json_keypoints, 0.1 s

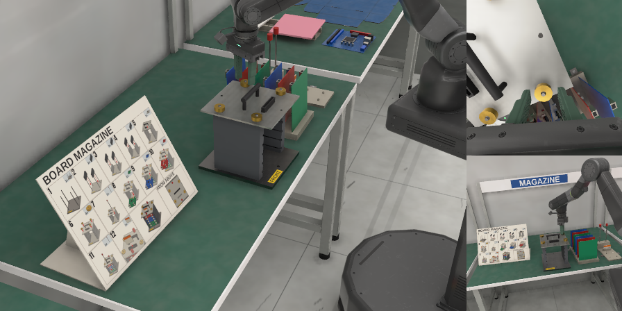R 486 401 1025, 0 0 -100, 99 -12 0, 42. Base. Camera -606 1736 1906, 54 -63 -55, -76 -65 0
{"arm": {"points": [486.0, 400.8, 1144.8, 455.3, 404.5, 1024.7, 516.9, 397.0, 1024.8]}, "base": [0.0, 0.0, 0.000]}

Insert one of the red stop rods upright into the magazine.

{"arm": {"points": [489.0, 390.5, 1164.1, 462.3, 394.2, 1044.0, 516.9, 387.5, 1044.2]}}
